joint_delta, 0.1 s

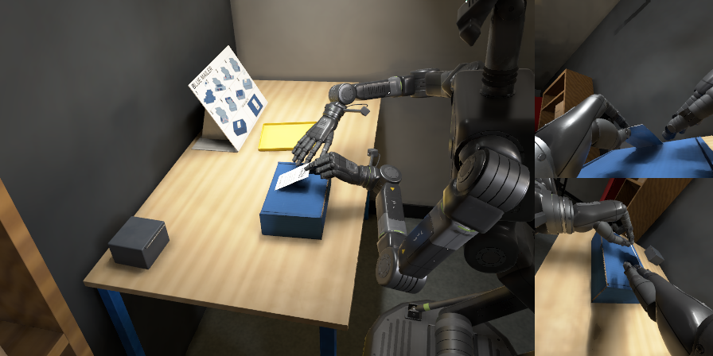R joints 45 61 -46 109 94 -55 -34, 446 -207 869, 7 16 -98, 42 89 17, 30, tips 56 103 74, 27 144 97, 4 153 102, -18 144 98, -40 122 86. L joints 28 -1 -75 97 -85 -92 92, 447 -54 934, 94 11 -31, -26 -32 -91, 0, tips 15 -43 123, 17 -51 125, 6 -45 63, -10 -43 56, -22 -42 51. Torso joints 263. Base. Camera 186 975 1649, 29 -77 -57, -95 -30 -9

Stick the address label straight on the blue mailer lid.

R500500500500500500500500t500500500i500499500m500500500l500500500 L482493512520540498467500t508473486i506531482m500500500r500500500l501501501 B500500500
